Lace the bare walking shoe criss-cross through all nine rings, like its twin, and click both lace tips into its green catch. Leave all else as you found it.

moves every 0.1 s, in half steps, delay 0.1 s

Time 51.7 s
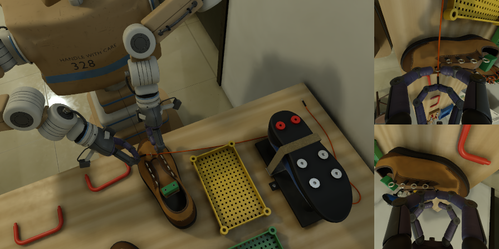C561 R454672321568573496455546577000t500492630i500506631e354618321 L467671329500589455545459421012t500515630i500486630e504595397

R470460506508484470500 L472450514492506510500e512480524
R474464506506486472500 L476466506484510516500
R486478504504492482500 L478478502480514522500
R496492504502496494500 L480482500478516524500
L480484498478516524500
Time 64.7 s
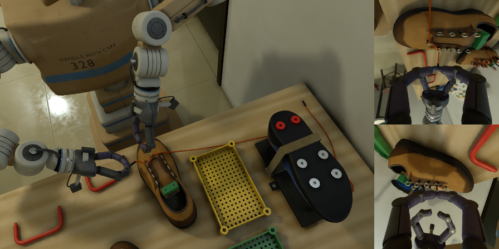C561 R451668313580560508457547577000t500491631i500507631e340625319 L459660322475582448548464420014t500515630i500485631e514597401

R488474510488506510500 L474490494468514511500
L474490496472514510500
L482492498482510508500
L494494500492504504500
hold
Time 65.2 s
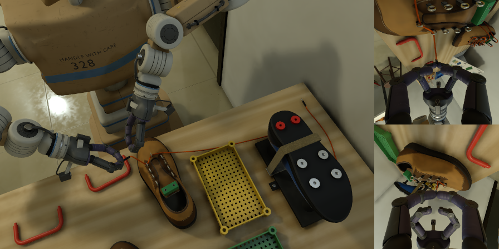C561 R449664314576565501457550575000t500491631i500507631e340621320 L453658320463567435543450424014t500515630i500485631e521602402

hold
L498510496
L496522488500498502500
L494526484
L494520486
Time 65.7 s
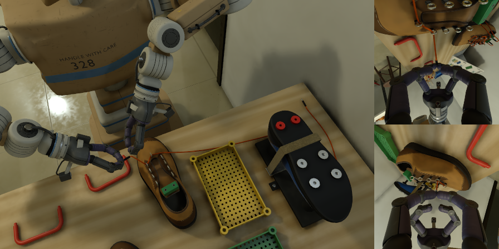C561 R449664314576564501457550575000t500491631i500507631e340621320 L453661319463566435544450425014t500515630i500485631e520605399

L496514488498500500500
L496508492
L498504498
hold
hold
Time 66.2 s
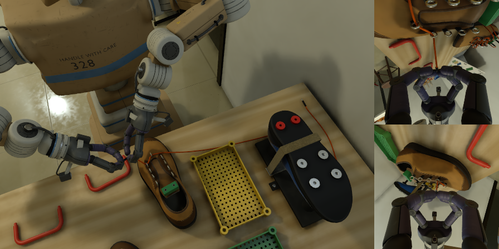C561 R449664314576564501457550575000t500491631i500507631e340621320 L452664316463566434544450425014t500515630i500485631e519607397

hold
L498496502500500502500
L498496502498502504500
hold
Ri500480485
hold
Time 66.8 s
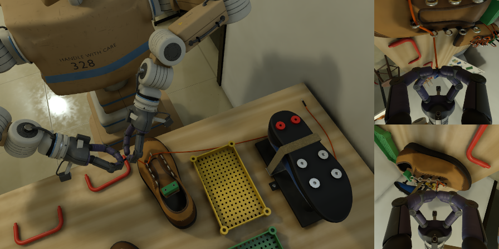C561 R449664314576564501457550575000t500491631i500507631e340621320 L452664316461564434544450425014t500515630i500485631e520608398

L500498502
Lt500494500i500505500
hold
Lt500495500i500505500
Lt500496500i500505500
Lt500497500i500505500
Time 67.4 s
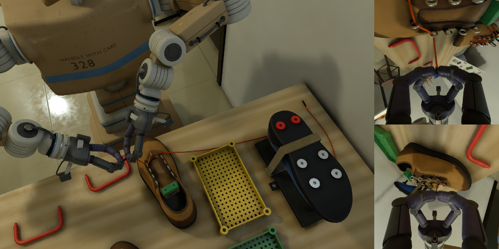C561 R449664314576564501457550575000t500491631i500507631e340621320 L452664316461564434544450425000t500508630i500492631e520608397

Lt500499500i500505500
Lt500498497i500505496
R500496504 Lt500493494i500512491
Lt500488491i500518486
hold
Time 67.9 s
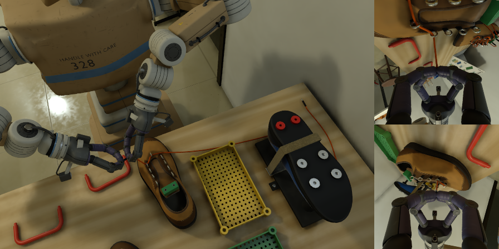C561 R449664314576564501457550575000t500491631i500507631e340621320 L452664316461564434544450425000t500509630i500492631e520608397

Lt500487491i500519486
Rt500510493i500484489
Rt500503498i500494497
Rt500499500i500501500
Rt500497500i500503500
Rt500494500i500506500
Ri500507500
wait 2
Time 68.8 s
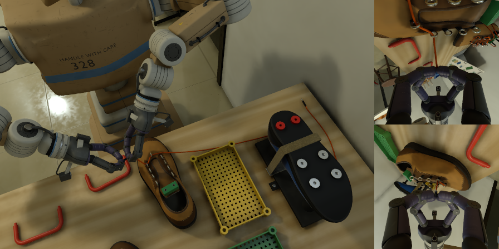C561 R449664314576564501457550575012t500485631i500514631e340621320 L452664316461564434544450425000t500509630i500492631e520608398

R498496502i500501500 L502494504
R486492498 L508476514
R474484494t500500499 L512452522498500498500
R472474492502502500500 L510422516490500494500e498456530
R476466492502502502500 L506402504484500490500
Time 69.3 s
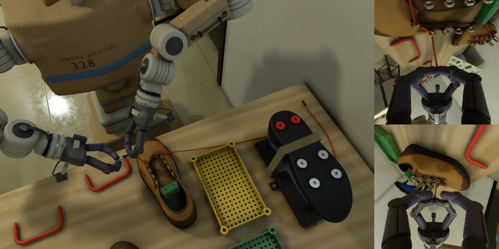C561 R446662313577564501457550575013t500485630i500515631e337620321 L453658318462564433543449426000t500509630i500492631e521603402

R484456490504502506500 L506390494480500486500
R492446490504502508500e512460510 L504386490478500486500
R498442490504502508500e520454512 L504386488478498486500
R498444492504502506500 L506388492478498486500
R498462496504500504500 L508386494478500486500
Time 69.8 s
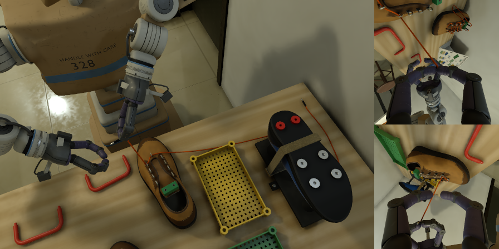C561 R442649310573568502456545578013t500485630i500515631e338611324 L455628315470554421536430438000t500508630i500492631e516590409

L512386496478502486500e480464530
R500496502 L514388498480502490500
L516388502480504492500
L520386504478506492500
L522390506478506492500
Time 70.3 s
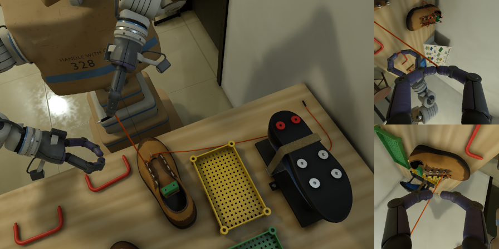C561 R442647310573569503455544578013t500485630i500515631e339610324 L459599314471541414527417451000t500508630i500492631e513583417

L524390508480506494500
L524388508480506494500
L524388508480506492500e486482520
L526390510478506492500e484484518
L532402513478506494500e496492516
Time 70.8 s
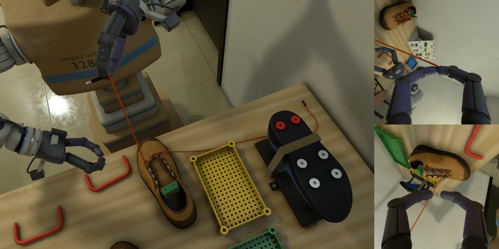C561 R442648310573569503455544578013t500485630i500514631e339610324 L465570316469528409519408465000t500508630i500492631e510578423

L542418519480506494500
L556442527486502494500
L569466537494498496500
L579492545498496498500
L583512549500494500500
